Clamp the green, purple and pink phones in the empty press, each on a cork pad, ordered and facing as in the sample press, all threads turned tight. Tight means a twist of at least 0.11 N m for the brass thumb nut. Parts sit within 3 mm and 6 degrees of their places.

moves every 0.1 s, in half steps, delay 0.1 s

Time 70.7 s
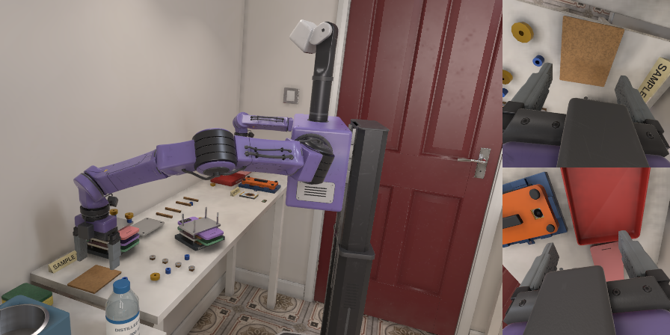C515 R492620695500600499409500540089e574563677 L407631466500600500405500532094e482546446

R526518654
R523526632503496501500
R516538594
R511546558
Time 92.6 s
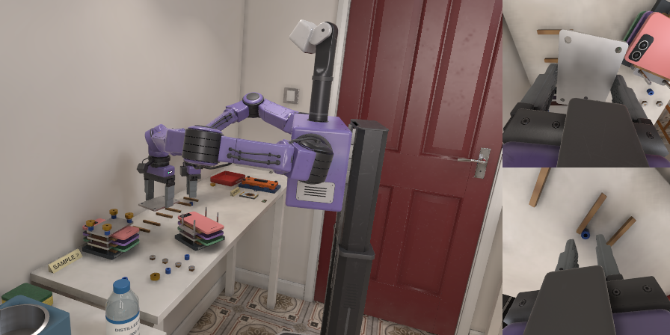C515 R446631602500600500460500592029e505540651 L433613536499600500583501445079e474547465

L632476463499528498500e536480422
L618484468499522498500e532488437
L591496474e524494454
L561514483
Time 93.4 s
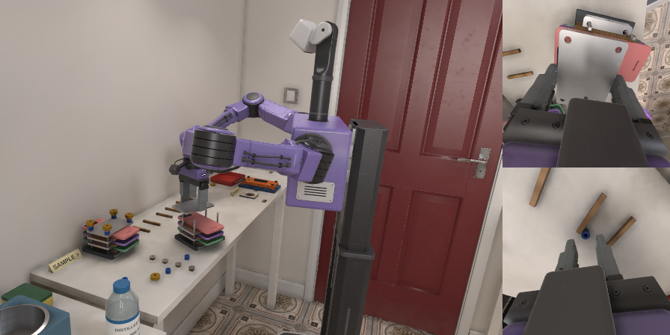C515 R446631602500600500460500592029e505539651 L459612528500600500573500432079e482544448

hold
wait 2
L506498498
L514496495
L529494492
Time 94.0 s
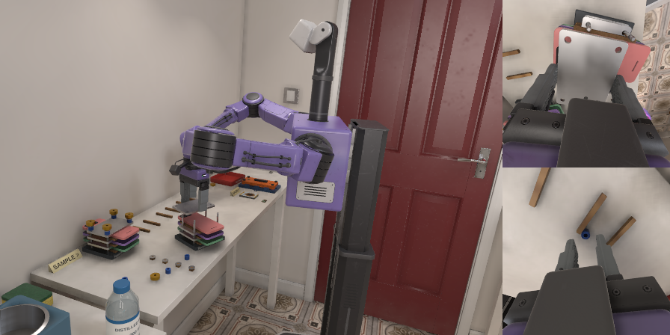C515 R446631602500600500460500592029e505539651 L460612528500600501573500432079e482544448

L536496490497500499500
L530502491
L518510495
L508516497
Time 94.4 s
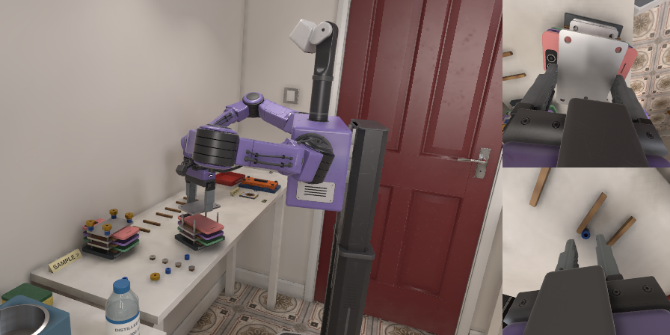C515 R447631602500600500460500592029e505539651 L465612526500600500573500432079e483543446

L503520501
L502526499
L502534499
L500534500
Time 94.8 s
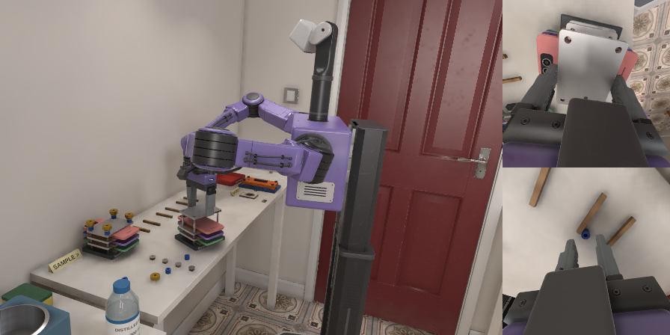C515 R447631602500600500460500592029e505539651 L466616526501600499573499432079e483544446

L500528500e495522503
L500518500e497516502
hold
hold
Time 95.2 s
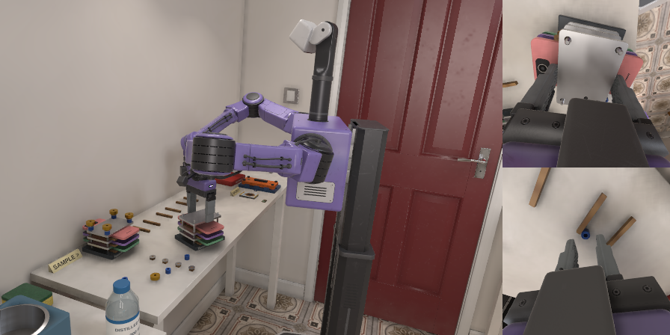C515 R446631602500600500460500592029e505539651 L466620526501600499573499432079e482547446

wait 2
L500504500
L500510500
L500514500
L500514500
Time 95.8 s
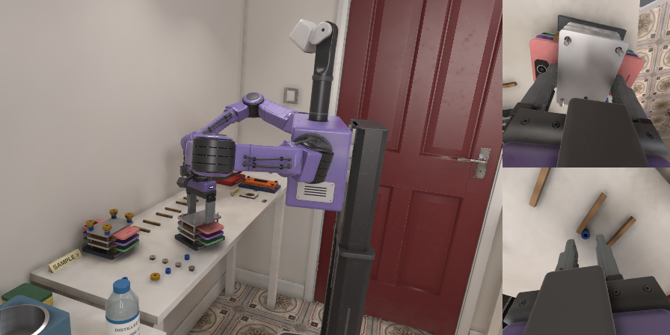C515 R447631602500600500460500592029e505539651 L466621526501600499573499432079e482548446

hold
L503504501500500500510
L501500502500500500505
hold
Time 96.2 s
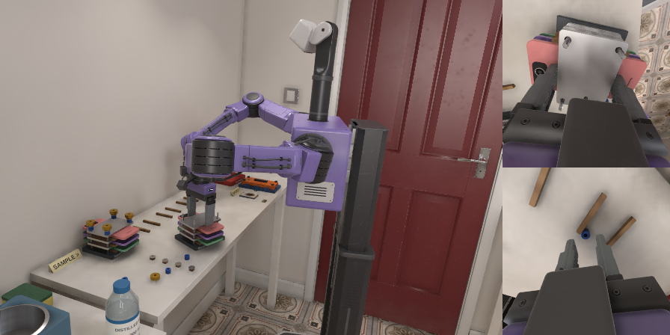C515 R447631602500600500460500592029e505539651 L466623526500600499573499432089e482549447

L500500500
L500496500
L500476500
L499452498500500500460
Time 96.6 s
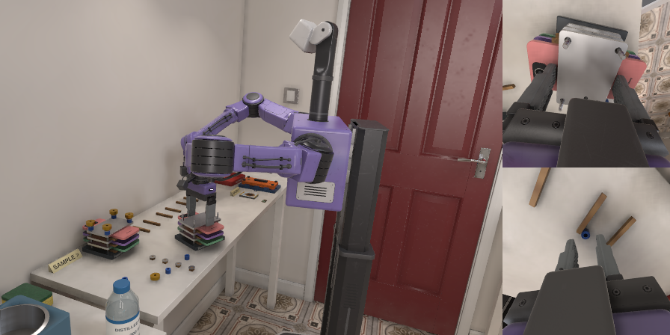C515 R447631602500600500460500592029e505539651 L466623526500600499573499432084e482549447

L496428491500496500460e516468484
L488418479500490500474e521468478
L473438453500472500500
L456470428500452500500
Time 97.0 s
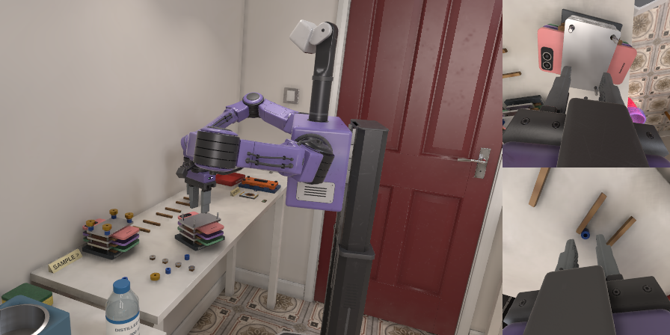C515 R447631602500600500460500592029e505540651 L464611524500600500575500434030e484544445

L439506401500432500500
L427526383500420500500e551520436
L422536372500412500500e550528442
L421542367500410500500e549526447
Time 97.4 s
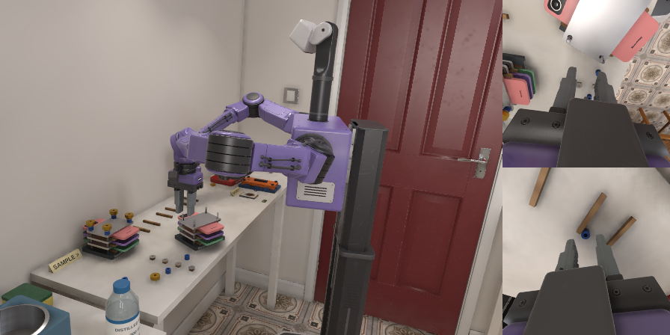C515 R447631602500600500460500592029e505540651 L454612508500600500595500468029e491544435

L420542368498410501500e539522461
L420542368498410501500e533524467
L420542368498410501500
L422542369498412501500
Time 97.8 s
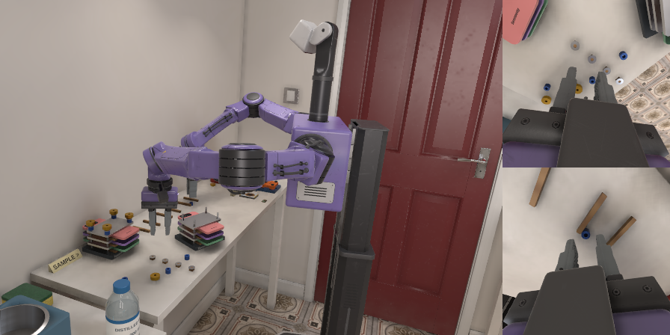C515 R447631602500600500460500592029e505540651 L440619486500600501598499520029e498548428

L426540374498424501500
L432538389498442501500
L449540418498464501500
L467542448
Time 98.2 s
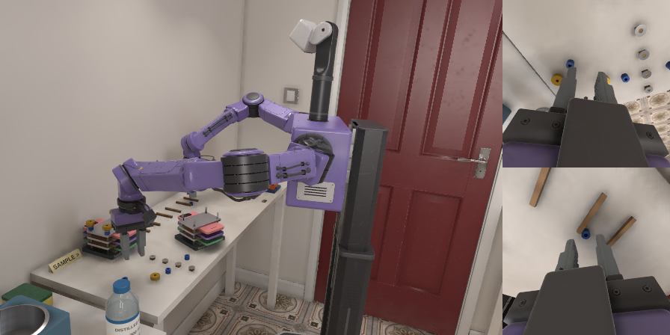C515 R447631602500600500460500592029e505539651 L428626465501600500581499559029e500551426

L483532475
hold
hold
hold
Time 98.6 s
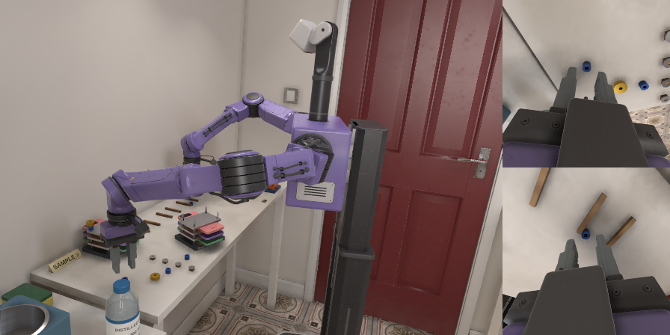C515 R447631602500600500460500592029e505539651 L425631461500600500578500563029e498552427

hold
R501514497
R502528496
R502540496e491524497
R502542499
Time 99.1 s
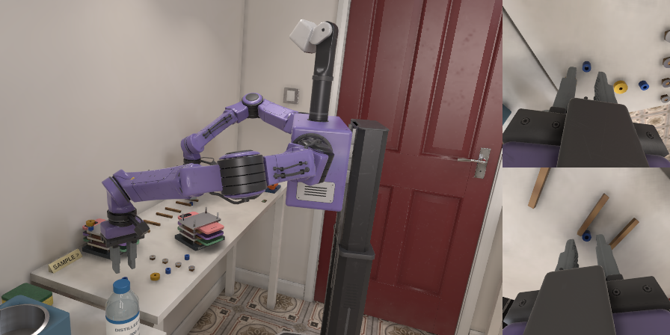C515 R447633602500600500460500592029e504540651 L425631461500600500578500562029e498552427

R502536499
R500528500
R500516500
hold
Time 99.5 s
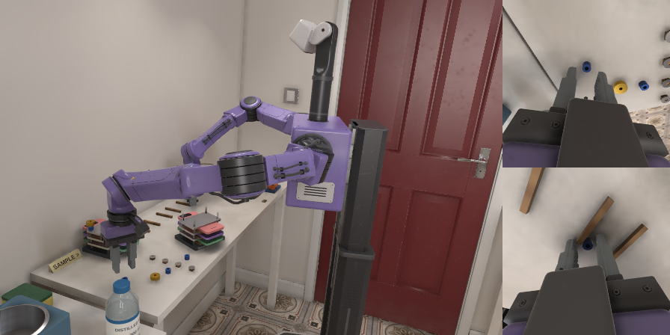C515 R447639602500600500460500592029e503544650 L425631461500600500578500562029e499552427

hold
hold
R500500500500500500480
hold
hold
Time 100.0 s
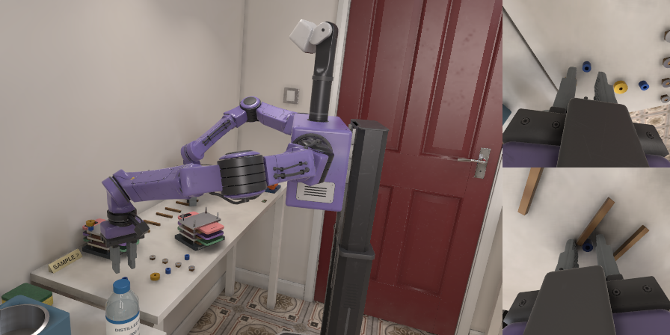C515 R447640602500600500460500592028e502544650 L425631461500600500578500562029e499552427

hold
R496496508
R497476507
R498450501
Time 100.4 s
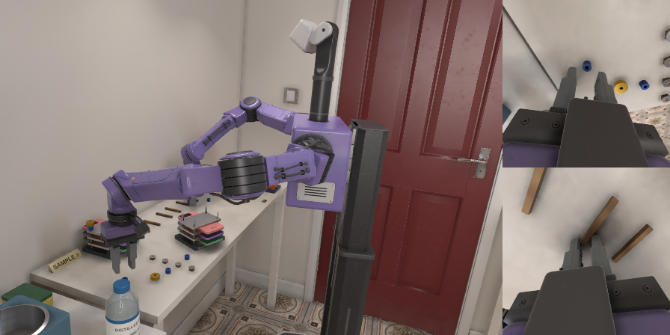C515 R447640601500600500461500592017e502544650 L425631460500600500578500562029e499552427

R505420482
R513392455e512444492
R524388411e501438473
R542434384e484458455
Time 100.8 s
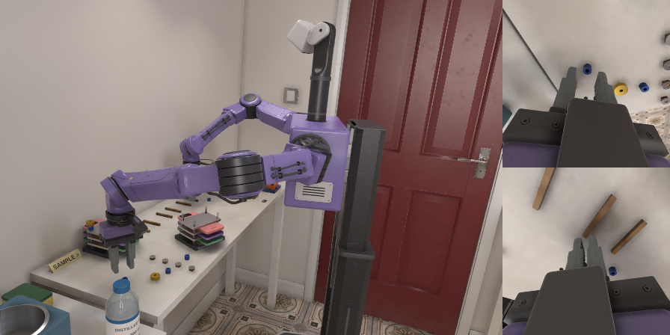C515 R447631598501600500460500592009e503539649 L425631461500600500578500562029e498552427

R527468409
hold
R505496487
hold
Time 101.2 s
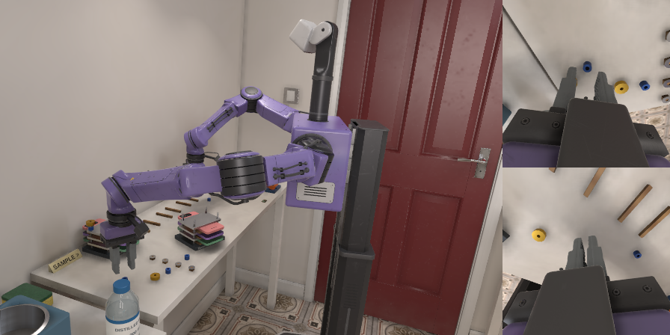C515 R453622583500600501460499592009e501533643 L425631460500600500578500562029e498552427

hold
hold
hold
R505500518500500500520
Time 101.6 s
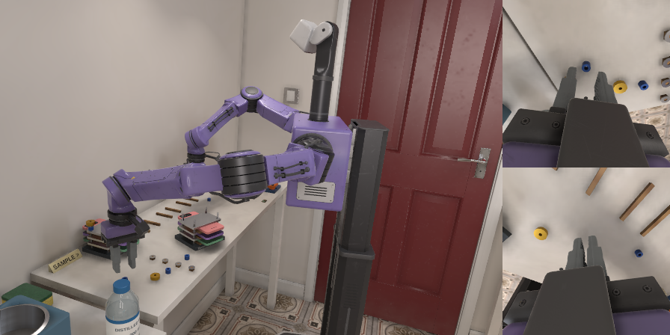C515 R453622583500600500460500592009e501533643 L425631461500600500578500562029e498552427

R512502543
R522502575
R528504602e559508576
R535504622e575514589
